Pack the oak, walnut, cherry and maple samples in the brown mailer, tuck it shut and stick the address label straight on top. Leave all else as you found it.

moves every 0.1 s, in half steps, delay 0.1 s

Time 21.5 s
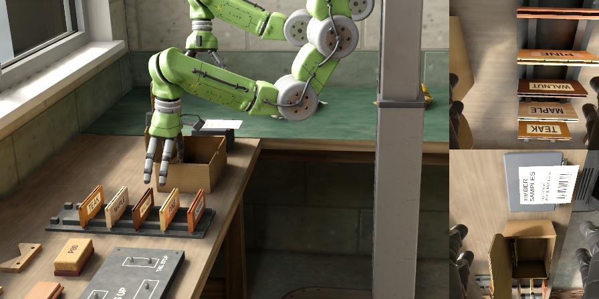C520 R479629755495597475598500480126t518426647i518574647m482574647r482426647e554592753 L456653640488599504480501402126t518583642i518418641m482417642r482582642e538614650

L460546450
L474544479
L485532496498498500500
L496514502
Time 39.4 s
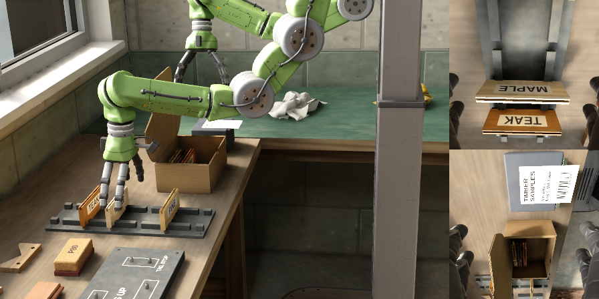C520 R479629754495597475598500480126t518426647i518574647m482574647r482426647e554592753 L432663634493600502480500402126t518583642i518418642m482418642r482582642e512610646

hold
hold
L502514504t500492504i500505503m500505503r500495503
L503526506t500486505i500510505m500510505r500489505
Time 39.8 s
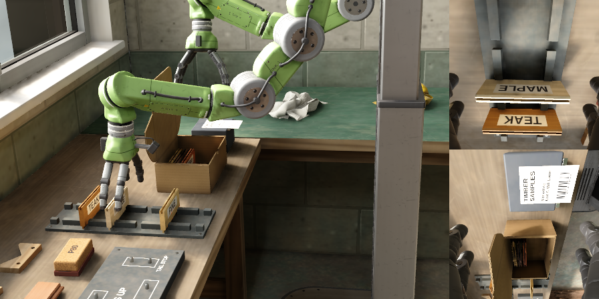C520 R479629754495597475598500480126t518426647i518574647m482574647r482426647e554592753 L432663634492600502480500402126t518582642i518418642m482418642r482582642e513610646

L502528504i500511505m500511505r500488505
L502524502t500496501i500501500m500501500r500499500
L502514500t500501500i500505502m500505502r500495502
L502504500t500497502i500513504m500513504r500487504
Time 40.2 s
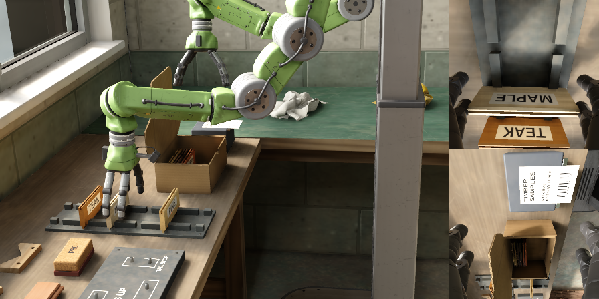C520 R479629754495597475598500480126t518426647i518574647m482574647r482426647e554592753 L432670635493600502480500402126t518570646i518426646m482425645r482574645e513611646

Lt500488504i500524507m500524507r500476507
Lt500488504i500520505m500523506r500477506
Li500513503
L502496502t500497501i500506501
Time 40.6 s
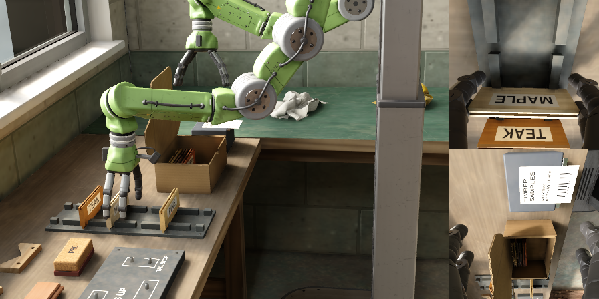C520 R479629754495597475598500480126t518426647i518574647m482574647r482426647e554592753 L432670635492600502480500402096t518560650i518448652m482429647r482571647e513611646

L502476500
L502450500
L502424496
L507412493t500512496i500480494m500503500r500497500
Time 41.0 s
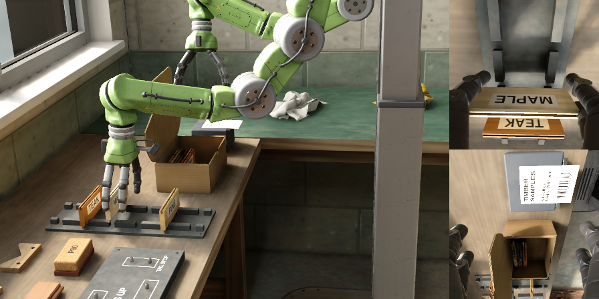C520 R479629754495597475598500480126t518426647i518574647m482574647r482426647e554592753 L432663635492600502480500402091t518558651i518451653m482428647r482571647e513610646

L525424489t500511496m500504500
L549448487m500505500r500496500
L577474486m500506500r500494500
L597490490i500498499m500506501
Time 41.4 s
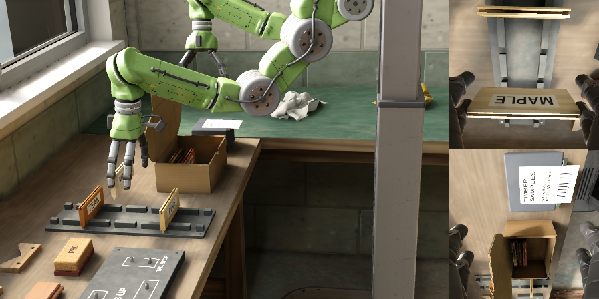C520 R479630754495597475598500480126t518426647i518574647m482574647r482426647e554592753 L439649632491600502480500402120t518568647i518433647m482428645r482572645e516609645

L596498514m500507502r500493502
L581500546r500493502
L559500578m500508503r500492503
L543500598
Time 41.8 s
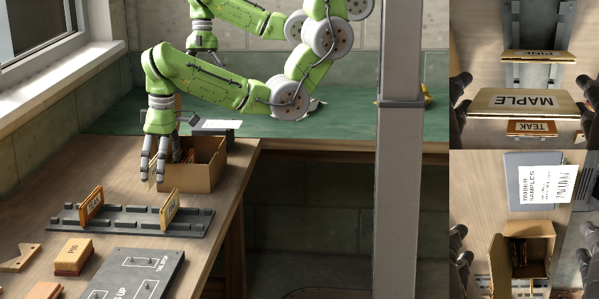C520 R479629754495597475598500480126t518426647i518574647m482574647r482426647e554592753 L458648638491600502480500402121t518569647i518432647m482429645r482572645e532613649

L534502609m500509503r500491503
L532502609r500490503
L534500609m500510503
L536500609r500489504
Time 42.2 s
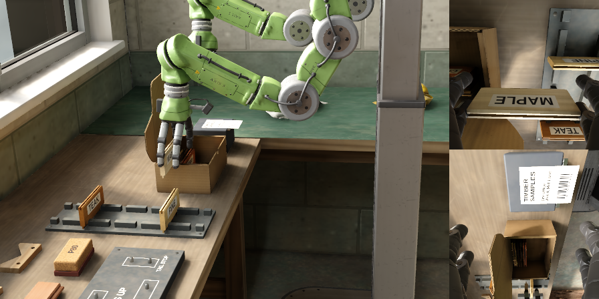C520 R479630755495597475598500480126t518426647i518574647m482574647r482426647e554592753 L465648661492600501480499402121t518569647i518431647m482429645r482571645e540615653

L536498609m500511504
L534498609m500512504r500488504
L531500605
L528500598m500513504r500487504
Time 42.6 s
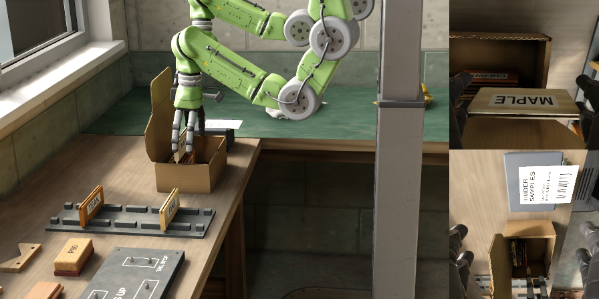C520 R479629755495597475598500480126t518426647i518574647m482574647r482426647e554592753 L472648685492600501480499402121t518569647i518431647m482429646r482571646e542616656

L522500576m500514504
L518500552r500486504
L511498527m500515504
Lr500485504
